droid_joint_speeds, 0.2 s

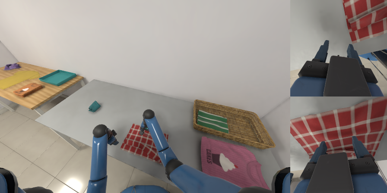R joints -24 20 91 3 -114 46, 491 -19 860, -7 2 -100, -35 -94 0, 80. L joints 6 -4 123 6 -107 -54, 437 230 877, 22 -8 -97, -76 -64 -12, 58. Torso joints 667. Base. Head 0 42. Camera 114 0 1600, 74 0 -67, 0 -100 0

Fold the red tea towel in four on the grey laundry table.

[-0.17, -0.21, 0.27, -0.05, -0.02, 0.16, 0.15, 0.00, 0.00, 0.00, 0.00, 0.00, 0.00, 0.38, 0.000, 0.000, 0.000, 0.00, 0.00, 0.00]
